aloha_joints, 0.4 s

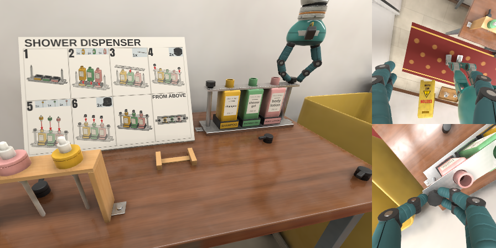R joints 84 77 -86 50 -73 82 129, 512 -575 158, 1 0 -100, 75 66 1, 19, tips 0 -19 145, 12 14 146, -12 19 147. L joints 65 93 -21 111 -69 115 -47, 343 380 352, 0 0 -100, 0 -100 0, 126, tips 0 75 145, 12 -74 147, -12 -74 147. Torso joints 480. Base. Head -27 27. Camera 189 -41 265, 79 -40 -45, -45 -89 0
[1.130, 1.623, -0.370, 1.939, -1.198, 2.015, -0.822, 1.00, 0.000, 0.075, 0.145, 0.012, -0.074, 0.147, -0.012, -0.074, 0.147, 1.473, 1.345, -1.495, 0.871, -1.277, 1.428, 2.244, 0.15, 0.000, -0.019, 0.145, 0.012, 0.014, 0.146, -0.012, 0.019, 0.147, 0.480, 0.000, 0.000, 0.000, -0.471, 0.472]

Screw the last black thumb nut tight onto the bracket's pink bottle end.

[1.130, 1.624, -0.370, 1.939, -1.198, 2.015, -0.822, 1.00, 0.000, 0.075, 0.145, 0.012, -0.074, 0.147, -0.012, -0.074, 0.147, 1.473, 1.341, -1.493, 0.860, -1.278, 1.430, 2.233, 0.25, 0.000, -0.026, 0.145, 0.012, 0.024, 0.146, -0.012, 0.025, 0.147, 0.480, 0.000, 0.000, 0.000, -0.471, 0.472]
